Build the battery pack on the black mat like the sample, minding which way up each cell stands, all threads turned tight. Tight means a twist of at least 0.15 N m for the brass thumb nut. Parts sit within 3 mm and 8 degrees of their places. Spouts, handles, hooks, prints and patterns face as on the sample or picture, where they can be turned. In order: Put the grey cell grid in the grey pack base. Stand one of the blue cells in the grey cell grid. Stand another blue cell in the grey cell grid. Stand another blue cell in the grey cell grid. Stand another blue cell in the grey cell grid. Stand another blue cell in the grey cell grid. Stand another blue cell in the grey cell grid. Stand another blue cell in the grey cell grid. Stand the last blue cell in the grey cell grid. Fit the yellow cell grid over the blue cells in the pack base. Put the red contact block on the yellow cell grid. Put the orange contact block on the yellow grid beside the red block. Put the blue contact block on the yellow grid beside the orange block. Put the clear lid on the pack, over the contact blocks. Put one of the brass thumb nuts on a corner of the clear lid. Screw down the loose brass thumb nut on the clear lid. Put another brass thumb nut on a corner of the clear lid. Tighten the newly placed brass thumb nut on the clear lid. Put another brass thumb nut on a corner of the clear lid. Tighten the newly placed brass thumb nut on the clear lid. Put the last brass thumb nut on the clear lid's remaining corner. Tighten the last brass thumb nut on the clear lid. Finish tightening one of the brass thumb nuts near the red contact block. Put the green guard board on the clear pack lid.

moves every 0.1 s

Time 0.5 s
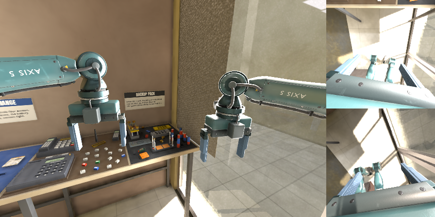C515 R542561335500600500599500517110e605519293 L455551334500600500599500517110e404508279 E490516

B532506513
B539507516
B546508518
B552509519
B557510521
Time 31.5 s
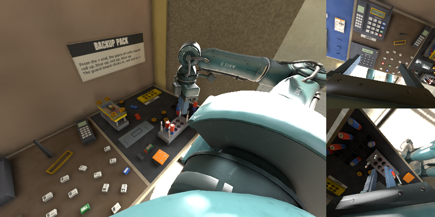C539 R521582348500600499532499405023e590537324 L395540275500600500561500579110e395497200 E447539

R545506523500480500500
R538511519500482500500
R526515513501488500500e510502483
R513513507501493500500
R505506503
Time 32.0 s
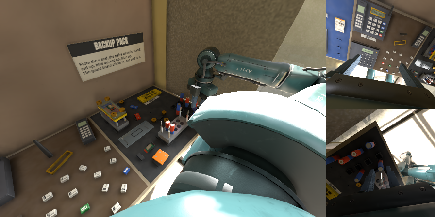C539 R536587355500600500553500415032e598537312 L395540275500600500561500579110e395497200 E447539

hold
hold
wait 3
R499509500
R499518500500500499500
R499519500
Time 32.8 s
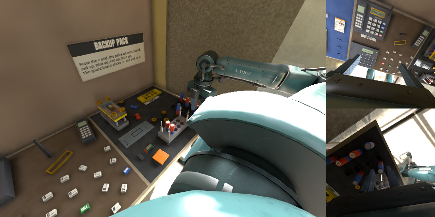C539 R536591355500600500553500415032e598537312 L396540275500600500561500579110e395497200 E447539

R499515500
R500508500
hold
hold
R500500500500500500477
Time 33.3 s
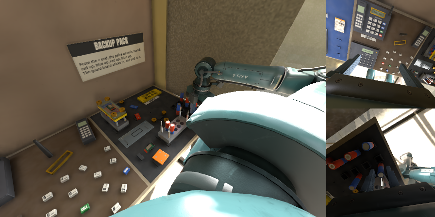C539 R536595355501600500553500415032e598536312 L396540275500600500561500579110e395497200 E447539

hold
hold
hold
R500499500
R500493500
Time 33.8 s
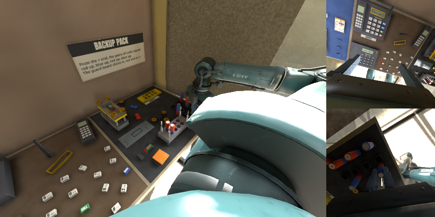C539 R536595355501600500553500415017e598536313 L396540275500600500561500579110e395497200 E447539

R500483500
R500468500e500505501
R500455499
R497451497
R490455493e493486510
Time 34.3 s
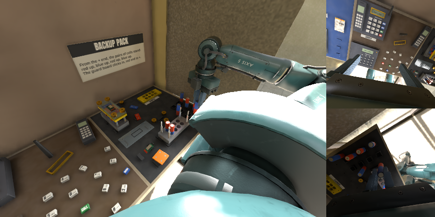C539 R536579355500600500553500415017e597538314 L396541275500600500561500579110e395497200 E447539

R477469484e491478513
R465487475e486484519
R459503472e483495524
R461516473e481503525
R471531480e487504517
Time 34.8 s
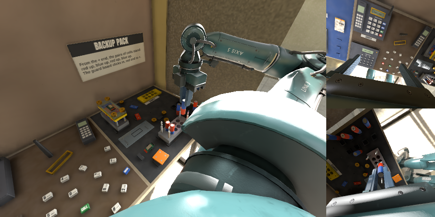C539 R518571342501600500553500415017e589532325 L395540275500600500561500579110e395497200 E447539

R483542488
R493536494
R498522498
R500510500
hold
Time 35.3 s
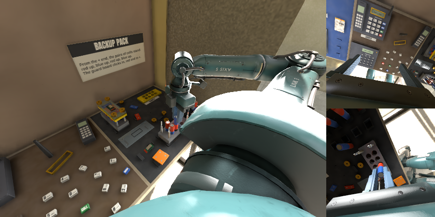C539 R513587339500600500553499415017e587532327 L396540275500600500561500579110e395497200 E447539

hold
hold
hold
R500501501501500498500
R500502501504500495500
R500504501504500495500
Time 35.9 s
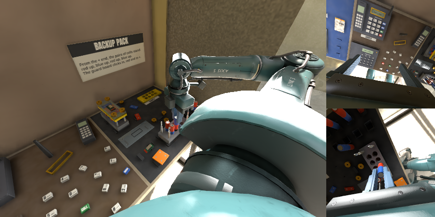C539 R513588339505600503553500415017e586532329 L395540275500600500561500579110e395497200 E447539

R500505500502500497500
R501506500501500498500
R501506500
R500500500500500500500
hold
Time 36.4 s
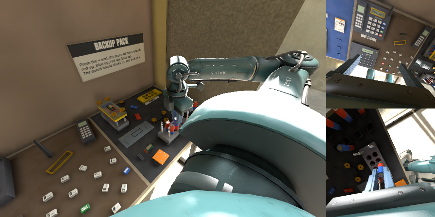C539 R513589339507600505553500415017e584533330 L396541275500600500561500579110e395497200 E447539

hold
hold
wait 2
R501501501
hold
hold
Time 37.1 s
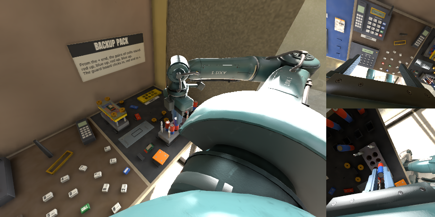C539 R513589339507600505553500415017e585533330 L396540275500600500561500579110e395497200 E447539

R500502500
R499502500
hold
hold
R499502499
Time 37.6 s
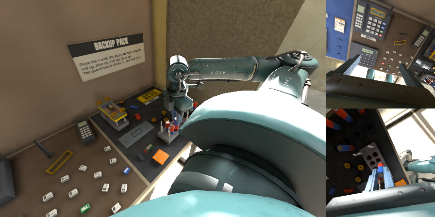C539 R513589339507600505553500415017e584533331 L396540275500600500561500579110e395497200 E447539

R500502499
hold
R501502499
hold
R501502500
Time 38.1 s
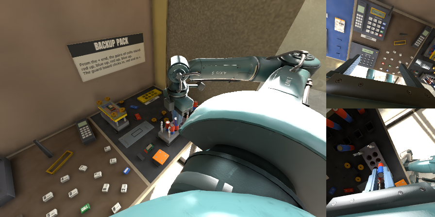C539 R513589339506600505553501415017e585533330 L396540275500600500561500579110e395497200 E447539

hold
hold
R500502500
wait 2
R500503500
R500505500
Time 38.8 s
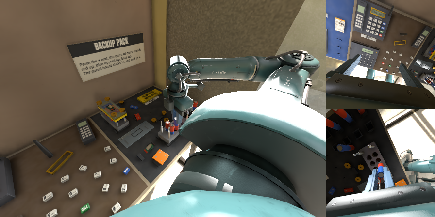C539 R513589339507600505553501415017e584533330 L396540275500600500561500579110e395497200 E447539

R500508500
R500500500
hold
hold
hold
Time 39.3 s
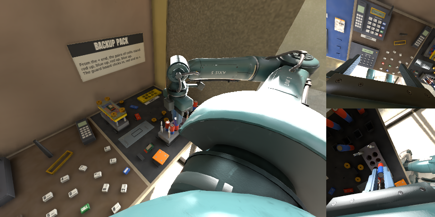C539 R513589339507600505553500415017e584533330 L395540275500600500561500579110e395497200 E447539

hold
hold
R501501501
R501502501
hold
R499502501
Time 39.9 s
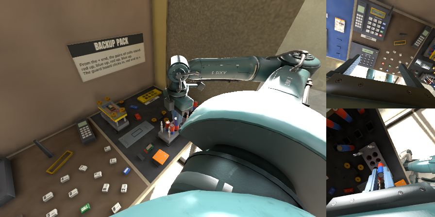C539 R513589340507600505553500415017e585533330 L396540275500600500561500579110e395497200 E447539

hold
R499502500
R499502499
hold
R500502499
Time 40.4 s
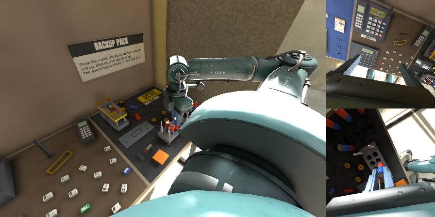C539 R513589339507600505553501415017e584533331 L395540275500600500561500579110e395497200 E447539

R501502498
R502502499
hold
R502502501
hold
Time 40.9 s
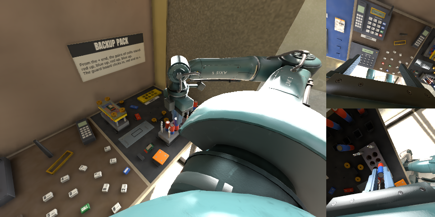C539 R513589339506600505553501415017e585532330 L396540275500600500561500579110e395497200 E447539

R501502501
R500502500
hold
R500502500
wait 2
R500503500
R500506500
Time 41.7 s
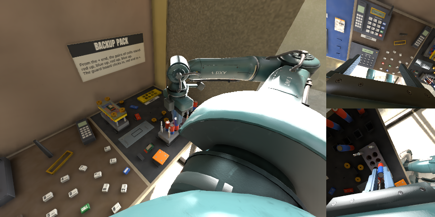C539 R513589339507600505553501415017e585532330 L396540275500600500561500579110e395497200 E447539

R500508500
R500500500
hold
hold
hold
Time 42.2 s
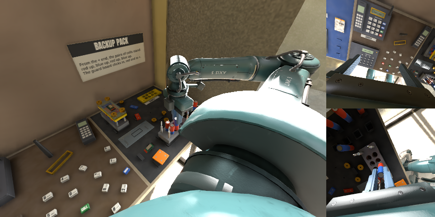C539 R513589339507600505553500415017e584532330 L395540275500600500561500579110e395497200 E447539

hold
hold
R501501501
R501502502
R500502502
R499502502
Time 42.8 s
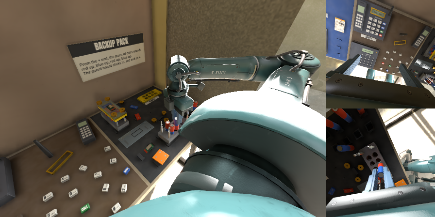C539 R513589340507600504553500415017e585532330 L396540275500600500561500579110e395497200 E447539

R498502501
R498502500
R498502498
R499502498
R501502498
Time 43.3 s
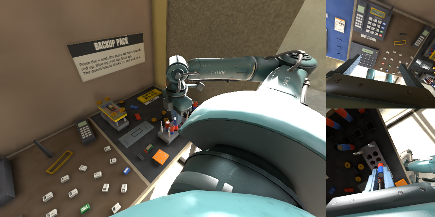C539 R513589339507600505553501415017e584533331 L395540275500600500561500579110e395497200 E447539

R503502498
R503502498
R503502500
R502502501
R502502502
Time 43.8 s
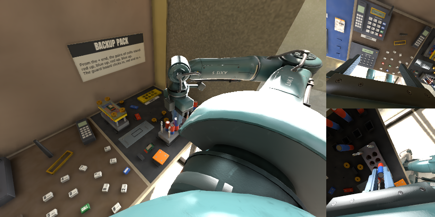C539 R513589339506600504553501415017e585532330 L396540275500600500561500579110e395497200 E447539

R501502502
R500502501
R499502500
hold
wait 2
R500505501
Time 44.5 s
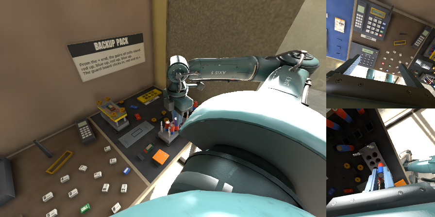C539 R513589339507600505553500415017e584532330 L395540275500600500561500579110e395497200 E447539

R500507501
R500500500
hold
hold
hold
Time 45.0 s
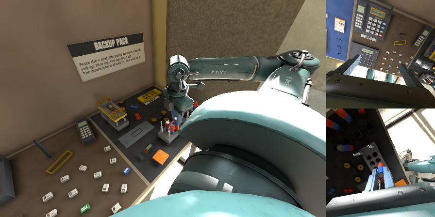C539 R513589339507600505553500415017e584532330 L395540275500600500561500579110e395497200 E447539

hold
hold
R500499500499500501500
R499498500498500503500
R499498500497500505500
R500499499496500505500
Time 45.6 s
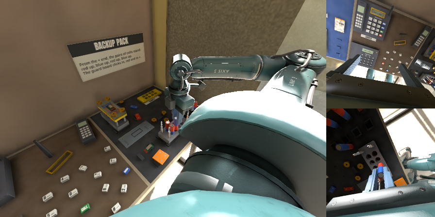C539 R513588339502600501553500415017e586532328 L396540275500600500561500579110e395497200 E447539

hold
R499500500499500501500
hold
R500500500
R501501500
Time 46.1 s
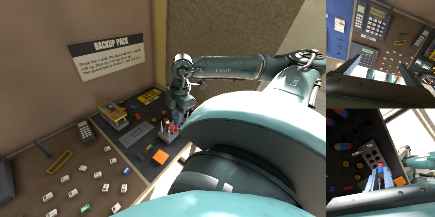C539 R513588339500600499553499415017e587531327 L396540275500600500561500579110e395497200 E447539

R500506500
R500511500
R500513500
R500512500
R500507500
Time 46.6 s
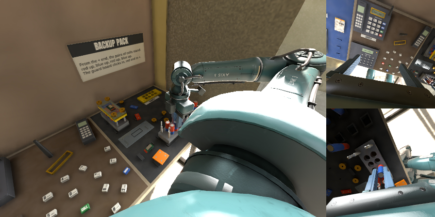C539 R513593339500600499553499415017e587531327 L396540275500600500561500579110e395497200 E447539

hold
hold
R500501500500500500510
R500501500500500500506
hold
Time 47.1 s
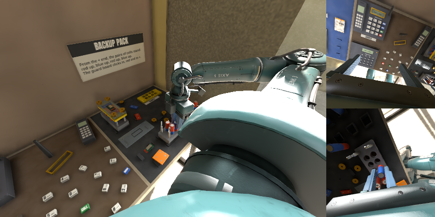C539 R513594339500600499553499415023e587531327 L396540275500600500561500579110e395497200 E447539

hold
R500496500
R500490500
R500481501
R501472502500499500500
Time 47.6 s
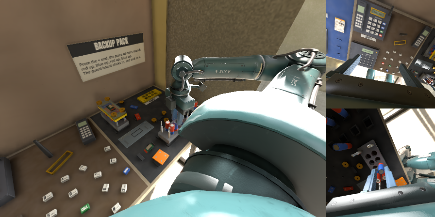C539 R513588339500600499553500415023e587531327 L395540275500600500561500579110e395497200 E447539

R503473511500495500500
R505485525500489500500
R506495536500483500500
R507499543500480500500
R508503546500479500509
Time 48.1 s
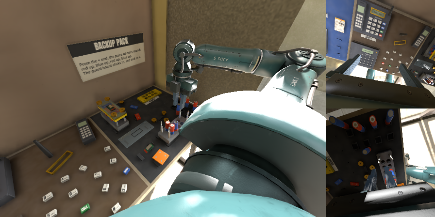C539 R516582357500600499574500433023e586531328 L396540275500600500561500579110e395497200 E447539

R509508546500478500500
R508512538501482500500
R504514525501488500500
R502512513501494500500
R501506505
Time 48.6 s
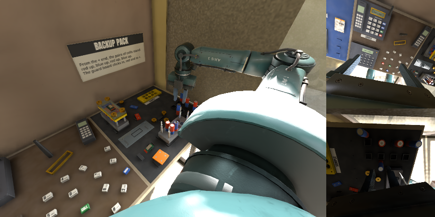C539 R519588371500600499588500453032e583533331 L396540275500600500561500579110e395497200 E447539

hold
R500500500500500500500
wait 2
R500509499
R499517499501499500500
R500518500
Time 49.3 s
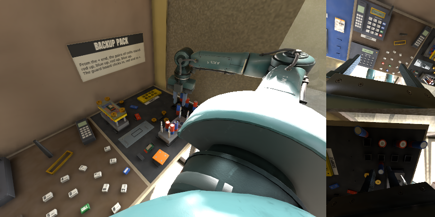C539 R519593371500600500588500453032e583532332 L395540275500600500561500579110e395497200 E447539

R500515500
R500508500
R500502500500500500477
hold
hold
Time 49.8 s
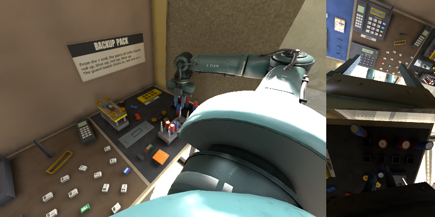C539 R519596371500600500589500453022e583532332 L396540275500600500561500579110e395497200 E447539

hold
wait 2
R500499500
R500491500
R500480499e500502500
R499464498e500503500
